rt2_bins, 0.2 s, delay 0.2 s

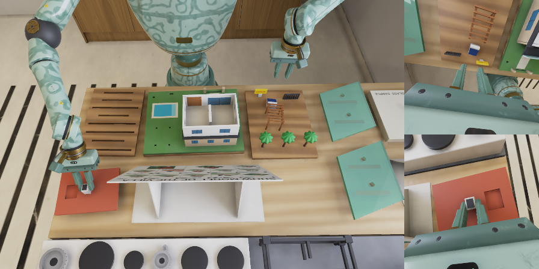R 659 -304 67, 53 4 -85, 8 -100 0, 20. L 300 338 172, 0 0 -100, -8 -100 0, 26. Base. Camera 938 73 878, -49 -1 -87, 1 100 -2

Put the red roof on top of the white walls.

0 96 127 147 128 128 128 254 128 128 128 128 128 128 195 128 128 128
